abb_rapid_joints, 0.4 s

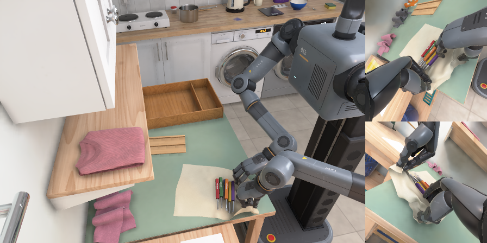R joints 42 12 -101 99 -12 -91 108, 368 139 844, 24 3 -97, 96 10 24, 40, tips 19 18 124, 26 75 125, 6 75 125, -15 75 121. L joints -6 68 -28 133 44 -62 19, 392 254 884, -23 14 -96, -82 50 27, 0, tips 14 -39 124, 24 -49 125, 6 -51 127, -14 -42 56. Torso joints 735. Base. Camera 681 720 1699, -9 -76 -64, -99 16 -5
T_ROB_R: MoveAbsJ [42.2,12.1,-100.7,99.1,-12.5,-90.6,107.9], vmax, fine, tool0;
T_ROB_R: g_MoveTo 40.3;
T_ROB_R: Set_thumb [18.9,18.4,124.0];
T_ROB_R: Set_index [26.1,75.2,124.9];
T_ROB_R: Set_middle [5.6,75.1,124.7];
T_ROB_R: Set_ring [-15.1,75.3,120.9];
T_ROB_L: MoveAbsJ [-6.4,67.7,-27.5,132.8,44.1,-62.4,18.6], vmax, fine, tool0;
T_ROB_L: g_MoveTo 0.0;
T_ROB_L: Set_thumb [14.2,-38.9,124.2];
T_ROB_L: Set_index [23.7,-49.5,124.6];
T_ROB_L: Set_middle [5.6,-51.1,126.5];
T_ROB_L: Set_ring [-13.5,-42.4,56.3];
Set_torso [735.5];
Set_base [0.0,0.0,0.0];

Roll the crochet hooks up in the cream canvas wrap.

T_ROB_R: MoveAbsJ [41.8,15.0,-101.1,101.5,-13.5,-90.5,107.9], vmax, fine, tool0;
T_ROB_R: g_MoveTo 43.0;
T_ROB_R: Set_thumb [15.9,15.4,124.0];
T_ROB_R: Set_index [26.4,74.7,124.7];
T_ROB_R: Set_middle [5.6,74.6,124.6];
T_ROB_R: Set_ring [-15.4,75.0,120.9];
T_ROB_L: MoveAbsJ [-6.4,67.7,-27.6,132.7,44.1,-62.5,18.6], vmax, fine, tool0;
T_ROB_L: Set_thumb [18.6,-58.6,117.1];
T_ROB_L: Set_index [22.8,-39.3,120.2];
T_ROB_L: Set_middle [5.6,-39.7,120.3];
T_ROB_L: Set_ring [-13.4,-42.1,56.9];
